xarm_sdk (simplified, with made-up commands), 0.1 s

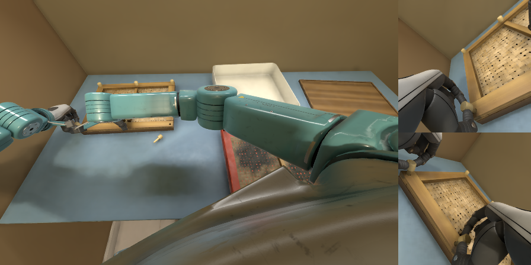R 569 78 45, 1 0 -100, 99 -12 1, 5, tips 18 33 106, 20 60 108, 6 45 63. L 636 247 47, 9 3 -100, -99 12 -9, 4, tips 18 -33 107, 19 -58 108, 6 -45 63. Base. Head -26 57. Camera 135 -31 514, 49 -23 -84, -44 -90 0
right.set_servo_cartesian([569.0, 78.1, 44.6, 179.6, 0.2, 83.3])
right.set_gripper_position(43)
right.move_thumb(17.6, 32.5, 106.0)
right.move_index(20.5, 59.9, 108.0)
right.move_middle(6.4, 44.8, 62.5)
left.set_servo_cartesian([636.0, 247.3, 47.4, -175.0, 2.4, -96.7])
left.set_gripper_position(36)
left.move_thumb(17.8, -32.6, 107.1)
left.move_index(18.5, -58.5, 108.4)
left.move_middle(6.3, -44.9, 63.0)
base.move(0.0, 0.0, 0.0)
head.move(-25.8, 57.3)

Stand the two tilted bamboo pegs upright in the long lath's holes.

right.set_servo_cartesian([568.9, 78.0, 39.2, 180.0, 0.2, 83.3])
right.set_gripper_position(0)
right.move_thumb(18.7, 46.5, 98.5)
right.move_index(22.0, 41.9, 96.0)
right.move_middle(6.4, 44.8, 62.4)
left.set_servo_cartesian([636.0, 247.3, 39.9, -175.3, 2.5, -96.7])
left.set_gripper_position(0)
left.move_thumb(20.4, -52.3, 94.2)
left.move_index(22.5, -38.9, 96.2)
left.move_middle(6.4, -45.0, 63.0)
base.move(0.1, -0.1, 0.0)
